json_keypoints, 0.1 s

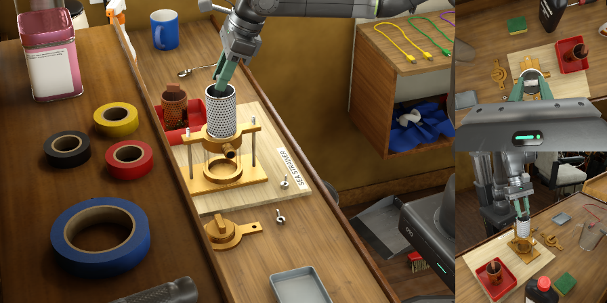R 562 -247 1162, 38 -10 -92, -24 -97 0, 29. Base. Camera 1020 999 1959, -28 -75 -59, -93 37 -3
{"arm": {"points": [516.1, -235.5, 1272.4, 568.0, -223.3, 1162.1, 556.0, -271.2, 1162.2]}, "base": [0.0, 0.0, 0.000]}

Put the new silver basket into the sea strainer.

{"arm": {"points": [516.7, -235.3, 1258.7, 567.4, -227.9, 1148.4, 557.7, -266.3, 1148.5]}, "base": [0.0, 0.2, 0.000]}
